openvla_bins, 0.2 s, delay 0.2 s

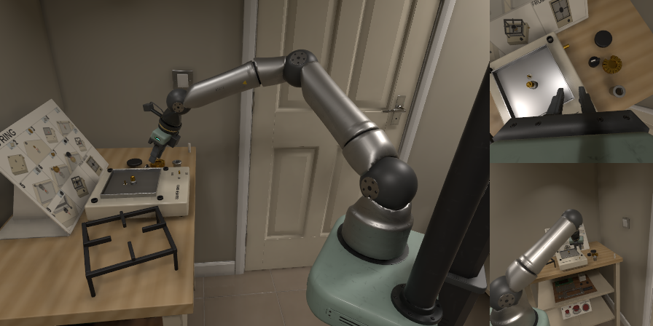R -298 -21 1052, -47 72 52, 27 -44 86, 28. Base. Camera 582, 4 -89 -45

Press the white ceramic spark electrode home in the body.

137 114 164 129 148 143 66 128 128 128
